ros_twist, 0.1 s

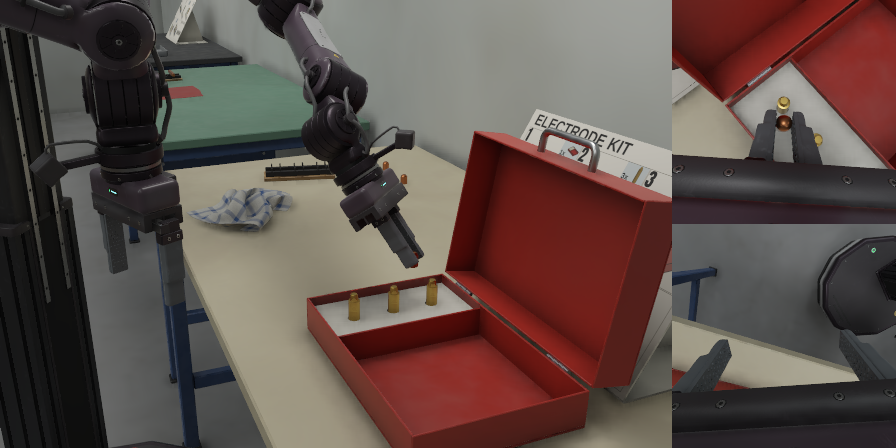R 336 -337 992, 0 0 -100, -87 50 0, 110. L 591 -52 926, 58 -8 -81, -15 -99 -1, 15. Base. Camera 747 -990 1333, -26 90 -35, 96 27 -1

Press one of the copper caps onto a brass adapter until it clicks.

right_twist: {linear: {x: 0.000, y: 0.000, z: 0.000}, angular: {x: 0.00, y: 0.00, z: 0.00}}
right_gripper: {position: 0.110}
left_twist: {linear: {x: 0.072, y: -0.013, z: -0.019}, angular: {x: 0.00, y: 0.00, z: 0.00}}
left_gripper: {position: 0.000}
cmd_vel: {linear: {x: 0.000, y: 0.000}, angular: {z: 0.00}}
